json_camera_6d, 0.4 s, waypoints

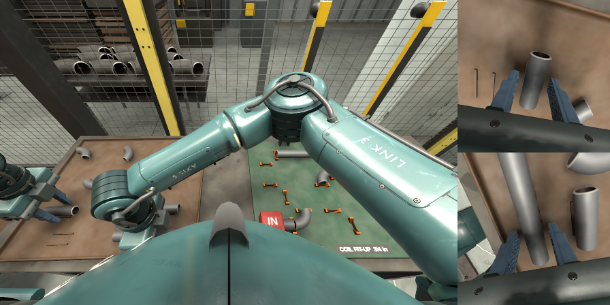R -170 200 418, 0 65 76, -2 -76 65, 41. L -455 154 458, 0 66 75, -3 -75 66, 41. Base. Head 0 49. Camera 472, 0 -66 -75
{"right": {"position": [-0.170, 0.200, 0.418], "rotation": [-1.000, 0.019, -0.011, -0.021, -0.758, 0.652], "gripper": 0.041}, "left": {"position": [-0.455, 0.154, 0.458], "rotation": [-1.000, 0.024, -0.018, -0.029, -0.752, 0.659], "gripper": 0.041}, "base": [0.000, 0.000, 0.000], "head": [0.001, 0.855]}

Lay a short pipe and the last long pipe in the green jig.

{"right": {"position": [-0.169, 0.202, 0.420], "rotation": [-1.000, 0.018, -0.013, -0.022, -0.758, 0.652], "gripper": 0.041}, "left": {"position": [-0.454, 0.155, 0.459], "rotation": [-1.000, 0.023, -0.018, -0.029, -0.753, 0.657], "gripper": 0.041}, "base": [0.000, 0.000, 0.000], "head": [0.001, 0.855]}
